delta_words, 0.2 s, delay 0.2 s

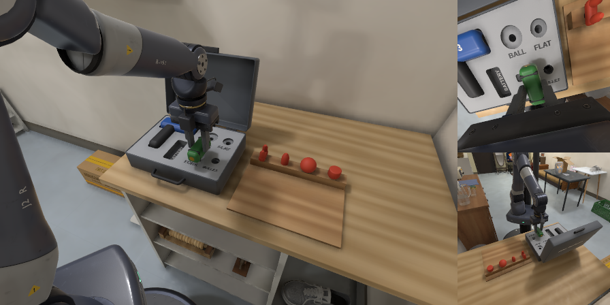R -91 401 471, 0 100 0, 92 0 -39, 33. Camera 517, -2 67 74, 100 3 0

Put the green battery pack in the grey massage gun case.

R left 71 down 7 away 38 tipaway 0 close 33
